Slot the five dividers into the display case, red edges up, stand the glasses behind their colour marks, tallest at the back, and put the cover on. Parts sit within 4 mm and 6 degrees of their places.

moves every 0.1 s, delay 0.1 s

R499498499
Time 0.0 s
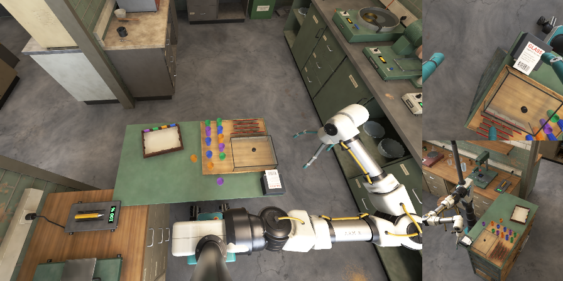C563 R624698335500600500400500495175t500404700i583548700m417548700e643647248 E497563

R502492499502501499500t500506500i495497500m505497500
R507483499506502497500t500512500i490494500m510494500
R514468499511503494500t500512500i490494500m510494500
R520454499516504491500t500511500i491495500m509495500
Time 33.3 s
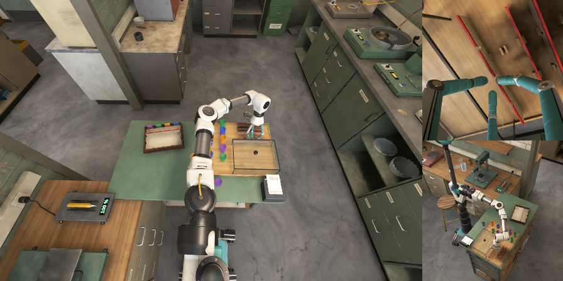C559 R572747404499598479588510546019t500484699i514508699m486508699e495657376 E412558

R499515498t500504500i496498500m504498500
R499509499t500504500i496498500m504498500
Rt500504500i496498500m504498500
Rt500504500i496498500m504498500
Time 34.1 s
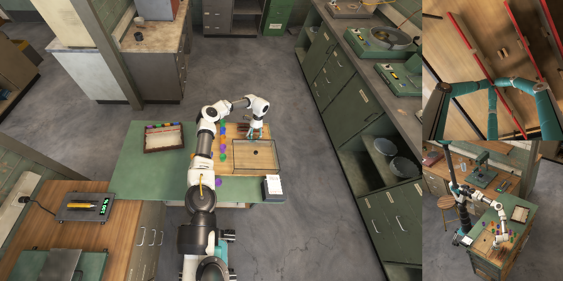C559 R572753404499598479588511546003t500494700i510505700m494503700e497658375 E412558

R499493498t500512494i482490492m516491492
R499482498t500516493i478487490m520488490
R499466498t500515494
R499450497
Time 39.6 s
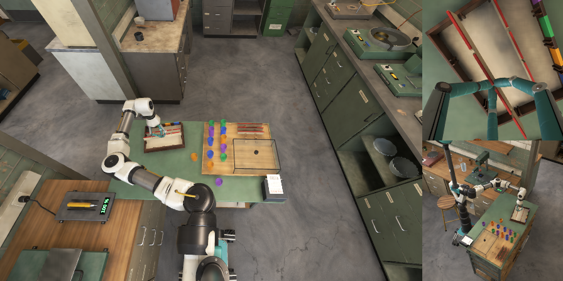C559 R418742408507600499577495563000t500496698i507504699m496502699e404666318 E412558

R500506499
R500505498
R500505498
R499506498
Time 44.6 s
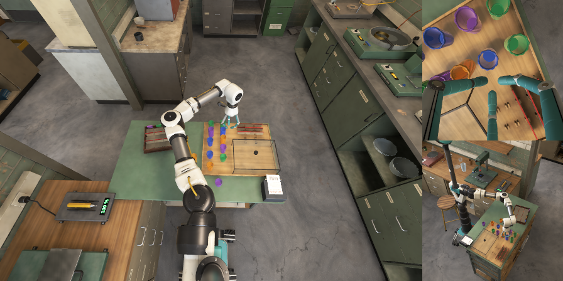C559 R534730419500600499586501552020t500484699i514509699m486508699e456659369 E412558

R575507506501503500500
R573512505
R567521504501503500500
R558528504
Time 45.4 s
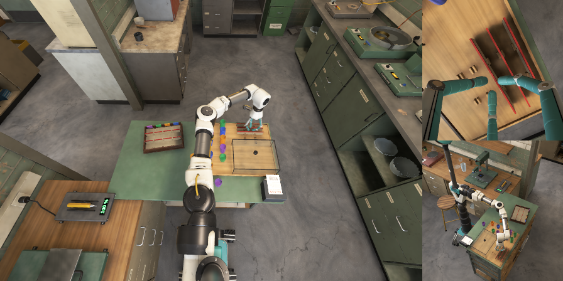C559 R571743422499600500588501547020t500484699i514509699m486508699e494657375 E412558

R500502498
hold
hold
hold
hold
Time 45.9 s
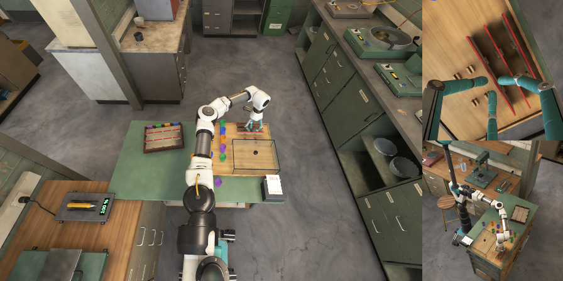C559 R572745422500600500588500547020t500484699i514509699m486508699e495658375 E412558

hold
R497498498
hold
R497499498
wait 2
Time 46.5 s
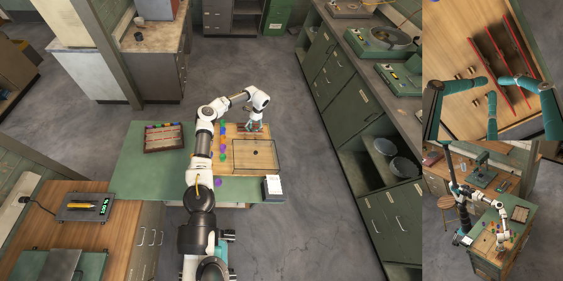C559 R571745422500600500588500547020t500484699i514509699m486508699e494658376 E412558

R499507497
R498516496t500502500i498499500m502499500
R498522497500500501500t500505500i496497500m504498500
R499521497
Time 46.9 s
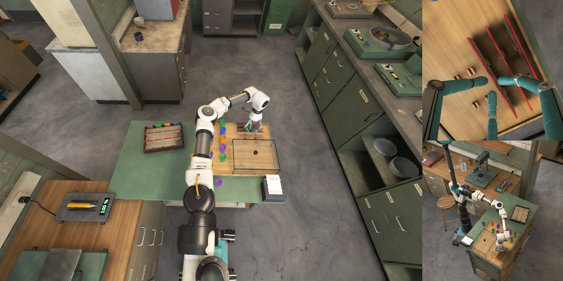C559 R571747422500600500588500547019t500484699i514509699m486508699e494658376 E412558

R499516498t500505500i496498500m504498500
R499509498t500505500i496498500m504498500
Rt500505500i496498500m504498500
Rt500505500i496497500m504498500
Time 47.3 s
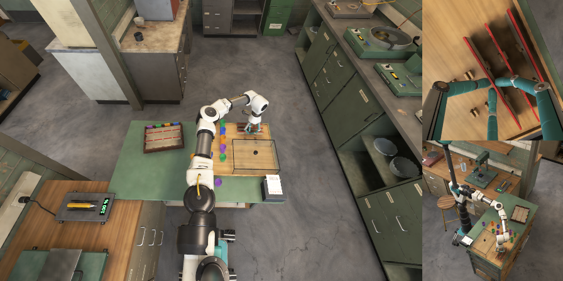C559 R571754422499600500588501547007t500491699i509506699m491505699e496658375 E412558

Rt500499500i501500500m504498500
Rm504498500
Rt500503499i497498499m501499499
Rt500510497i489493496m508496496
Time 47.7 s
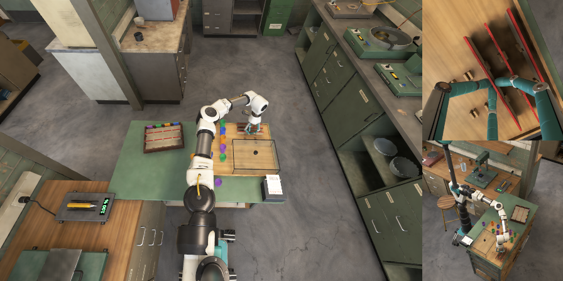C559 R571754422499600500588500547004t500492700i510505700m494503700e496658375 E412558

R499493498t500511497i486492495m511494495
R499482498t500511496i485491494m513493494
R496467497500499499500t500511496i484490493m514492494
R491453497500496499500
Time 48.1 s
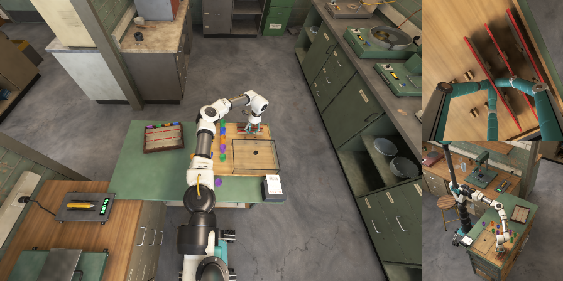C559 R571753422499600500588501547000t500495699i507505700m495503699e496658375 E412558

R479445497500491500500t500512495m514492493
R465445496500486500500i483490492m515492493
R451451495500483500500
R440460495500481499500t500514494i481488491m517490492
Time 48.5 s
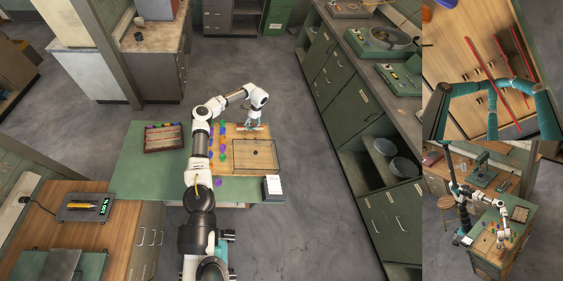C559 R566737421500600500584500554000t500496699i507505699m495503699e487657376 E412558

R433468495500480499500t500515494i480487491m518489491
R430476495500480500500i479487490m519489491
R428482494499480500500t500515494
R427487494499480500500
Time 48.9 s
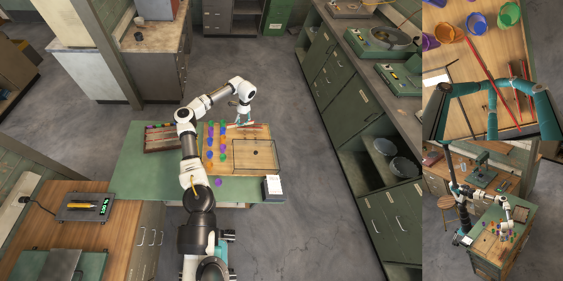C559 R546726420502600501570498571000t500496699i507505699m496503699e468658373 E412558

R427491494500479500500
R427494494500479500500
R427496494500480500500
R427497494500480500500
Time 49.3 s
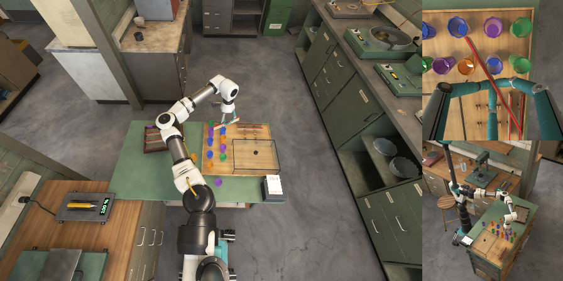C559 R523723419502600501552498585000t500496699i507505699m496503699e448660366 E412558

R427498494500480500500
R427498494500480500500
R428499493500480500500
R428499494500480500500
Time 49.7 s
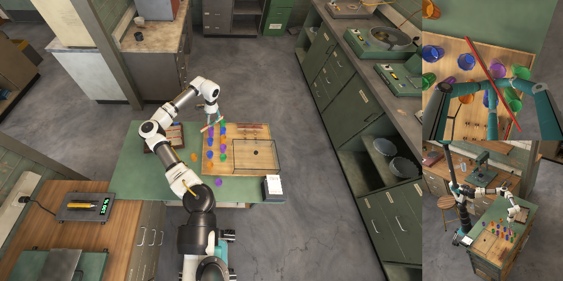C559 R499722418502600502532498595000t500496699i507505699m496503699e432661355 E412558

R428499494500480500500
R428499494500480500500
R428499494501480500500
R428499494501479500500
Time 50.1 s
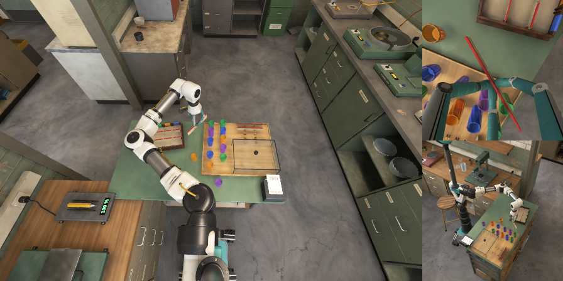C559 R475722417502600502510497599000t500496699i507505699m496503699e420663343 E412558

R428498494501479500500e477499469
R428498494501479501500e480498471
R428499494501480501500e483498474
R428501494501480501500e486499477
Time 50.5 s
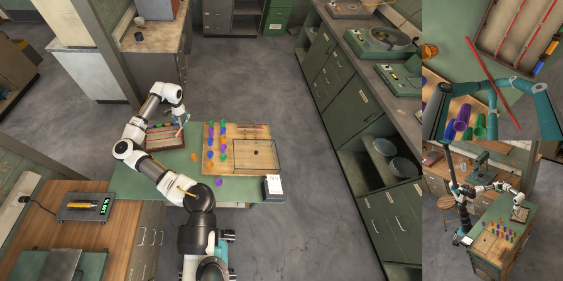C559 R452722415502600504486496599000t500496699i507505699m496503699e411662332 E412558

R428504494501480500500e488500479
R428507494501480500500
R429512494501480500500
R431517494501480501500
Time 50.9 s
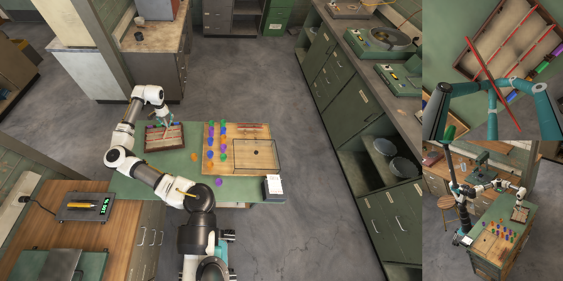C559 R428723414501600505465496593000t500496699i507505699m496503699e406662323 E412558

R437526495501480501500
R447534495501481501500
R461538496501484501500
R476536497
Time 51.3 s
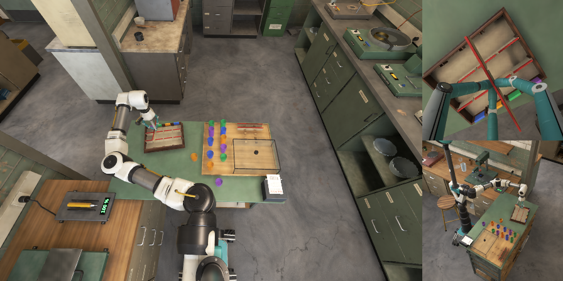C559 R407731413500600506445495583000t500496699i507505699m496503699e404666319 E412558

R488528498500495501500
hold
R500506499
hold
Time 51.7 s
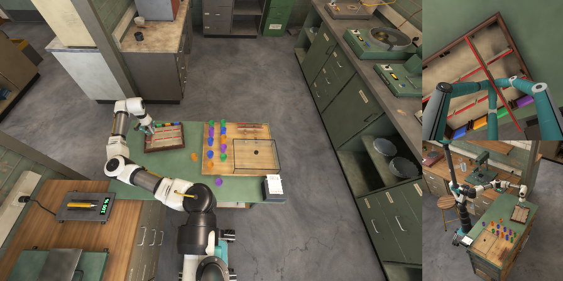C559 R400742413499600506438495578000t500496699i507505699m496503699e405671318 E412558

hold
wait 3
R502498499
R503498499
hold
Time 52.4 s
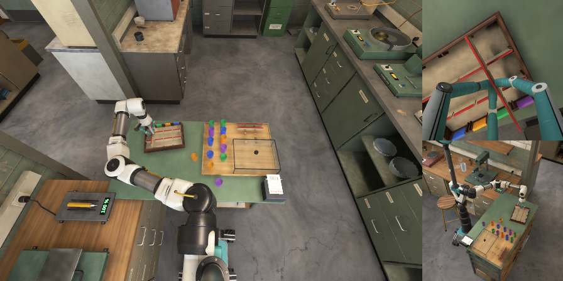C559 R400742413499600506438495578000t500496699i507505699m496503699e405672318 E412558

R503498499
hold
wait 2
R502498498500499501500
R503498498499497503500
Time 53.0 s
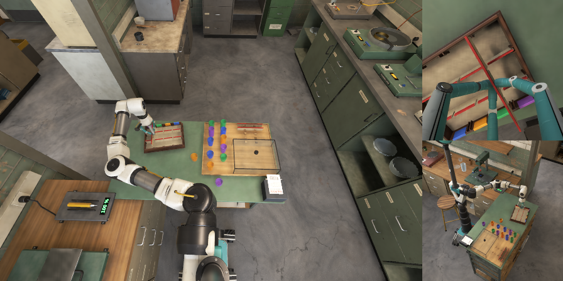C559 R401742413499600506438495578000t500496699i507505699m496503699e405672318 E412558

R504499498499496505500e502493507
R503502498e503497509
R502504498e503500508
R502506498e503503507
